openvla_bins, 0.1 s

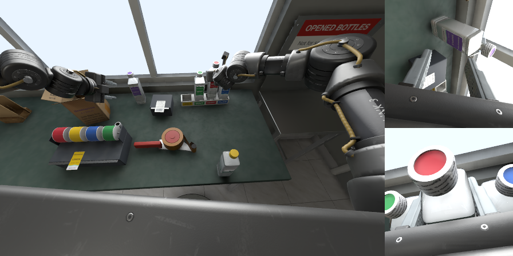R 116 -292 715, -7 -44 90, 100 -6 5, 53. L -371 -174 616, 15 -16 98, 16 -97 -18, 51. Base. Camera 1424, 0 -56 -83

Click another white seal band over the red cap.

127 130 132 128 128 128 101 128 128 128 128 128 128 117 128 128 128
